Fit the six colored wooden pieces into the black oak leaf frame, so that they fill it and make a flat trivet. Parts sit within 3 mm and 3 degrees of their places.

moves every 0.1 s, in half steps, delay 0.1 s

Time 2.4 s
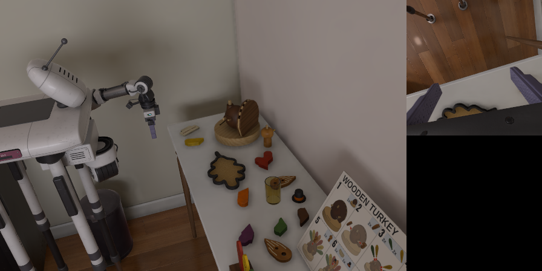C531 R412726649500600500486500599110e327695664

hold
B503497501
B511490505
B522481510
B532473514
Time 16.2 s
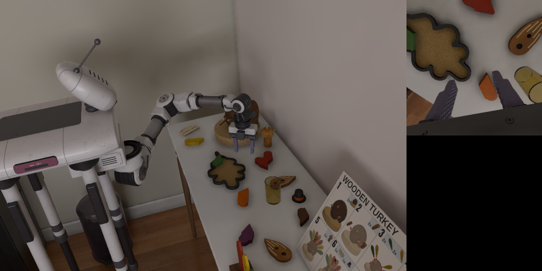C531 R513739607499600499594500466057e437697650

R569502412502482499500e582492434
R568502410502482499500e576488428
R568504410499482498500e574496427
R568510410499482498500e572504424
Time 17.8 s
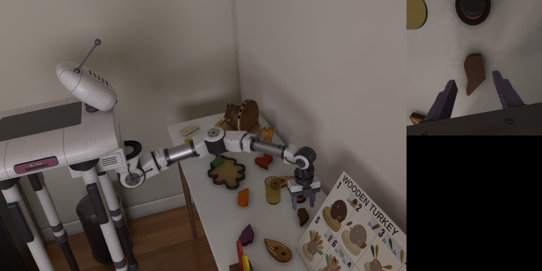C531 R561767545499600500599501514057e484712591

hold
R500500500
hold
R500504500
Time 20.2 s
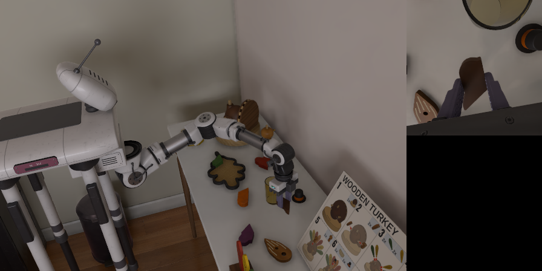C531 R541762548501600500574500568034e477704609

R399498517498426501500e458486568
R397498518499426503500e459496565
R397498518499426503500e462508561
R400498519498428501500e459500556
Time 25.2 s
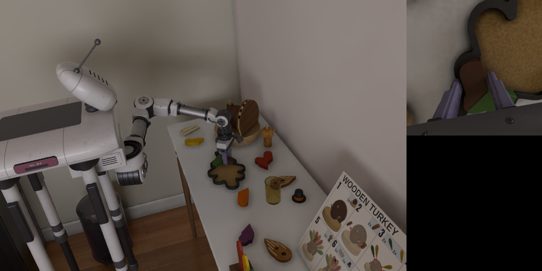C531 R493776648500600500460501409042e406702661

R500490500
R500474500e497482495
R490458510500498500525e483474494
R475446528500494500500e464472493
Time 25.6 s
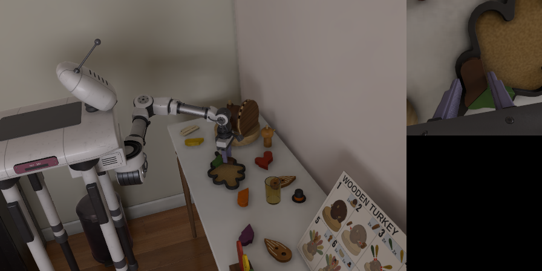C531 R493772648500600501460501409042e406700661

R456450548498488501500e444478495
R442464564498486501500e435486496
R434480573500484500500e431492496
R430492575500484500500e431498496
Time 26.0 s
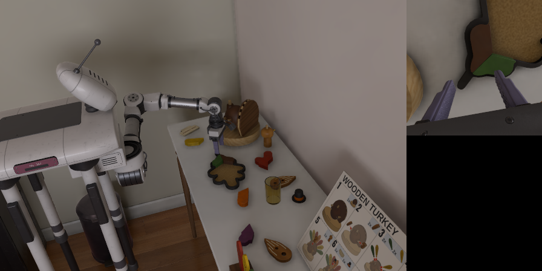C531 R483763658500600500467500406067e396696660

R430496575500484500500e434502494
R428500576500484500500e438504492
R428500576500484500500e444504491
R429500578499484503500
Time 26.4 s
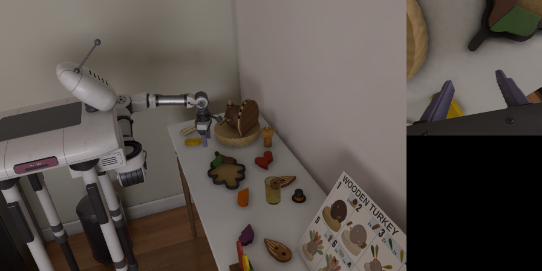C531 R468763674501600500479500402067e381696659

R430500575499484503500
R430504575500484500500
R433512571500486500500e461512492
R440522565501486502500e471510494
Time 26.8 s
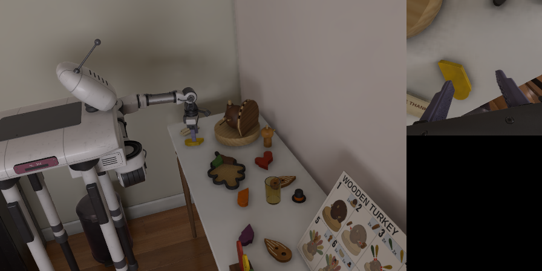C531 R453763690501600499490499401067e371698657

R458528547501490502500
R477532527500494500500
R490526510
hold
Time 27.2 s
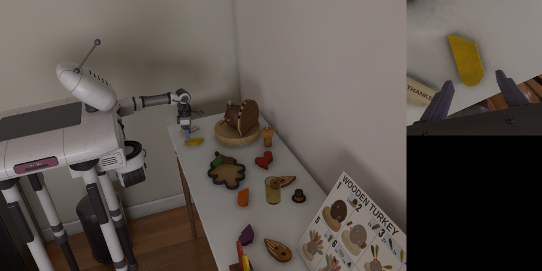C531 R445769698500600499496499400067e367701656

hold
hold
hold
R500510504
R501522506501498502500
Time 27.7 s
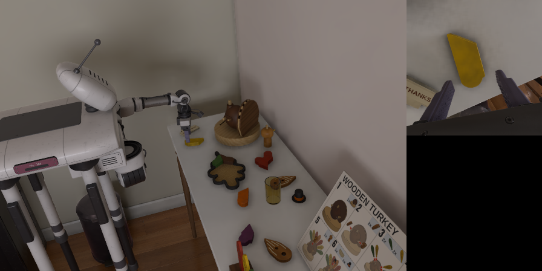C531 R445770698500600499496499400067e367702657

R500530504
R501530502500500500460
R500524500499500498460
R500516500500500500460
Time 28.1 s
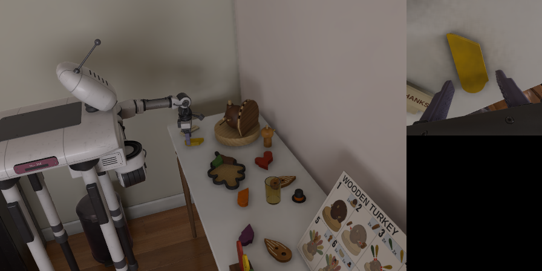C531 R445775699499600500497499400067e367705658

R500508500
R502504499500500500460
R500502500500500500460
R500500500500500500490
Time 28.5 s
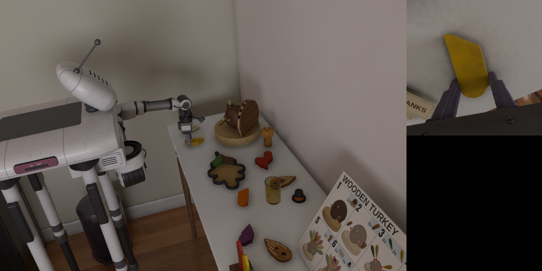C531 R445777699500600499497499400044e367706658

R500500500500500500490
R500500500500500500490
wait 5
R500482500e500484496
R501464497500506500500
R503454494500526500500
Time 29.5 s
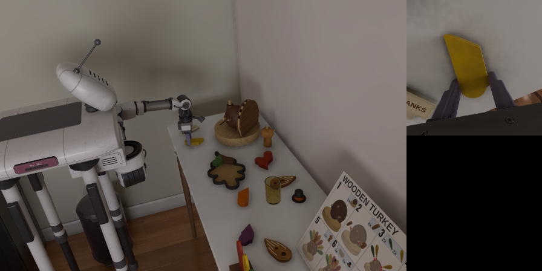C531 R445775699499600500497500400044e367703657

R506456487499550498500
R510464481499566498500
R511472475500572500500e498492497
R513478470500574500500
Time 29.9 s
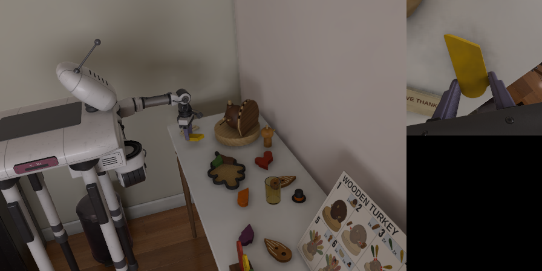C531 R446767697500600500467500406044e366703657

R514482469500576500500
R514486469498576501500
R515490466498576501500e502508503
R517492465497576499500e504504502
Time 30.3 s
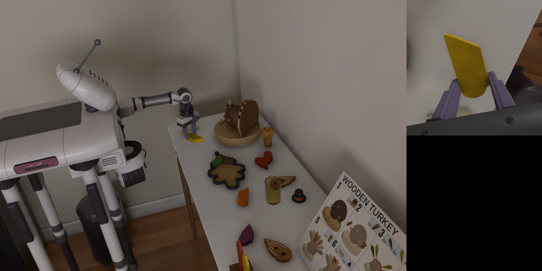C531 R449763690500600500423500437044e366703657

R517492465499576498500e504504502
R517496465500576500500
R516498463500576500500
R516498463498576501500
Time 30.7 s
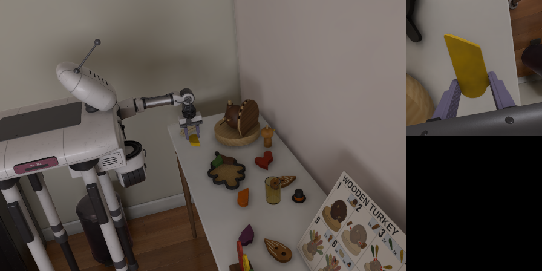C531 R453762682500600500400500494044e367705658

R515498466498576501500e507510505
R517498465499576498500e507510505
R516500463499576498500e507510505
R516500463498576501500
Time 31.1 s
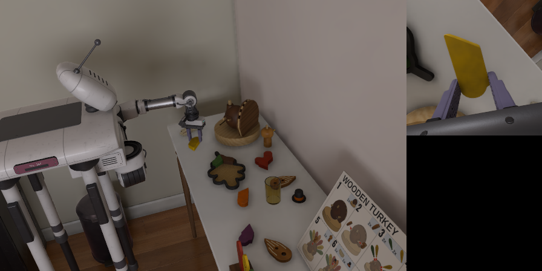C531 R456761676500600500409500541044e368707659

R517498465498574501500
R517498465500574500500
R516500463500576500500e513512506
R516500463500576500500e515508505
